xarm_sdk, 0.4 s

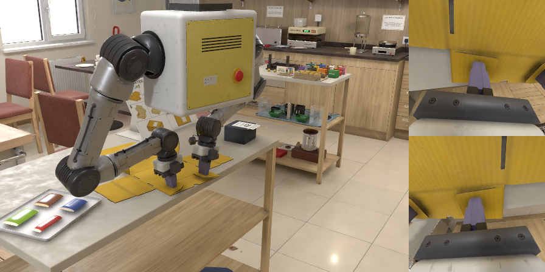R 163 -166 21, 0 14 -99, 2 -99 -14, 0. L 162 -8 21, 0 -14 -99, 1 -99 14, 0. Base. Camera -936 857 665, 69 -65 -32, -68 -73 0
right.set_servo_cartesian([162.6, -165.7, 21.3, -171.8, -0.1, 1.0])
right.set_gripper_position(0)
left.set_servo_cartesian([161.6, -7.6, 21.2, 171.7, 0.0, 0.7])
left.set_gripper_position(0)
base.move(0.0, 0.0, 0.0)

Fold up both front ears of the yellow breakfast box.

right.set_servo_cartesian([177.3, -166.7, 57.4, -172.0, 0.0, 0.8])
right.set_gripper_position(10)
left.set_servo_cartesian([160.9, -7.6, 47.3, 172.1, -0.3, 0.7])
base.move(0.0, -0.1, 0.0)
